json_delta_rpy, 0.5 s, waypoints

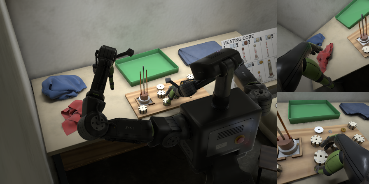R 449 22 51, 27 42 -86, 84 -54 0, 58, tips 15 10 124, 24 84 126, 6 84 126, -10 40 66, -22 39 59. L 378 354 327, 0 0 -100, -100 0 0, 96, tips 15 12 123, 21 -106 124, 4 -106 125, -13 -107 122, -28 -104 102. Base. Camera -787 631 1180, 74 -27 -62, -37 -93 -4

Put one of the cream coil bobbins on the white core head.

{"right": {"position": {"x": 0.0, "y": -0.3, "z": -7.0}, "rotation": {"roll": 0.1, "pitch": 0.0, "yaw": 0.0}, "thumb": {"thumb_x": 0.0, "thumb_y": 0.2, "thumb_z": 0.0}, "index": {"index_x": 0.0, "index_y": 0.3, "index_z": 0.0}, "middle": {"middle_x": 0.3, "middle_y": 0.6, "middle_z": 0.0}, "ring": {"ring_x": 0.0, "ring_y": 0.1, "ring_z": -0.1}, "little": {"little_x": 0.5, "little_y": -0.1, "little_z": 0.2}}, "left": {"position": {"x": 0.0, "y": 0.1, "z": 0.0}}, "base": {"forward": 0.0, "left": 0.1, "turn_left": 0.0}}
